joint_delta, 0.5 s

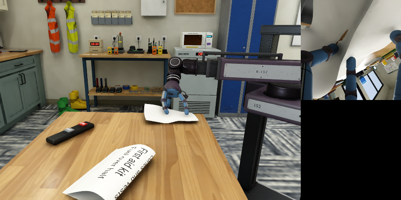R joints 56 27 27 46 -90 -107, 471 -313 910, 60 40 -70, 39 62 68, 65, tips 0 -33 148, 69 40 147, -7 4 147. Torso joints 601. Camera 1148 289 1260, -65 -69 -31, -73 68 1

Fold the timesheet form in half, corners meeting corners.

R498500500503500500480t500526492i501500499m500500500
